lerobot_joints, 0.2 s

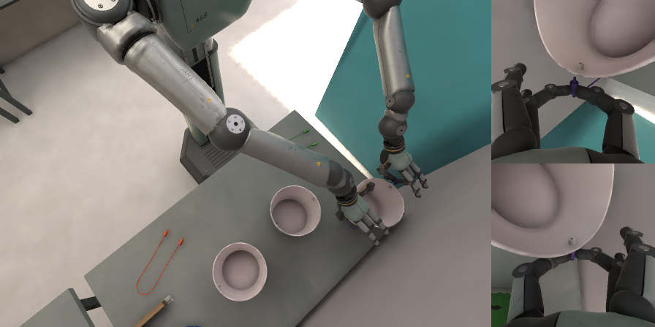R joints 68 -4 -100 34 -30 -22 118, 785 27 124, 62 12 -77, 78 -2 63, 4, tips 0 -12 129, 23 77 145, 0 10 131, -23 78 145. L joints 65 32 -93 62 -26 -23 112, 772 233 124, 63 -6 -77, -77 -13 -62, 4, tips 0 12 129, 23 -77 145, 0 -10 131, -23 -77 145. Torso joints 859. Base. Camera 635 -331 1029, -27 22 -94, 65 76 -1
{"right_j1.pos": 67.9, "right_j2.pos": -4.0, "right_j3.pos": -99.9, "right_j4.pos": 33.8, "right_j5.pos": -29.7, "right_j6.pos": -21.9, "right_j7.pos": 118.0, "right_grip.pos": 3, "right_thumb_x.pos": 0.0, "right_thumb_y.pos": -11.5, "right_thumb_z.pos": 128.9, "right_index_x.pos": 23.0, "right_index_y.pos": 77.3, "right_index_z.pos": 144.6, "right_middle_x.pos": 0.0, "right_middle_y.pos": 10.1, "right_middle_z.pos": 130.9, "right_ring_x.pos": -23.0, "right_ring_y.pos": 77.9, "right_ring_z.pos": 144.9, "left_j1.pos": 65.4, "left_j2.pos": 32.2, "left_j3.pos": -92.7, "left_j4.pos": 62.4, "left_j5.pos": -26.4, "left_j6.pos": -22.9, "left_j7.pos": 112.4, "left_grip.pos": 3, "left_thumb_x.pos": 0.0, "left_thumb_y.pos": 11.9, "left_thumb_z.pos": 128.9, "left_index_x.pos": 23.0, "left_index_y.pos": -77.3, "left_index_z.pos": 145.0, "left_middle_x.pos": 0.0, "left_middle_y.pos": -9.7, "left_middle_z.pos": 131.0, "left_ring_x.pos": -23.0, "left_ring_y.pos": -77.4, "left_ring_z.pos": 145.1, "t1.pos": 859.2, "forward.pos": 0.0, "left.pos": 0.0, "turn_left.pos": 0.0}

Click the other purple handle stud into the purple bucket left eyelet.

{"right_j1.pos": 67.9, "right_j2.pos": -4.0, "right_j3.pos": -99.9, "right_j4.pos": 33.8, "right_j5.pos": -29.7, "right_j6.pos": -21.9, "right_j7.pos": 118.0, "right_grip.pos": 0, "right_thumb_x.pos": 0.0, "right_thumb_y.pos": 10.1, "right_thumb_z.pos": 111.0, "right_index_x.pos": 23.0, "right_index_y.pos": 77.4, "right_index_z.pos": 144.5, "right_middle_x.pos": 0.0, "right_middle_y.pos": -23.0, "right_middle_z.pos": 98.8, "right_ring_x.pos": -23.0, "right_ring_y.pos": 77.6, "right_ring_z.pos": 145.1, "left_j1.pos": 65.2, "left_j2.pos": 31.9, "left_j3.pos": -92.8, "left_j4.pos": 62.3, "left_j5.pos": -26.4, "left_j6.pos": -23.3, "left_j7.pos": 112.3, "left_grip.pos": 0, "left_thumb_x.pos": 0.0, "left_thumb_y.pos": -9.2, "left_thumb_z.pos": 111.9, "left_index_x.pos": 23.0, "left_index_y.pos": -78.0, "left_index_z.pos": 145.1, "left_middle_x.pos": 0.0, "left_middle_y.pos": 23.2, "left_middle_z.pos": 96.0, "left_ring_x.pos": -23.0, "left_ring_y.pos": -78.1, "left_ring_z.pos": 145.1, "t1.pos": 859.2, "forward.pos": 0.0, "left.pos": -0.1, "turn_left.pos": 0.0}
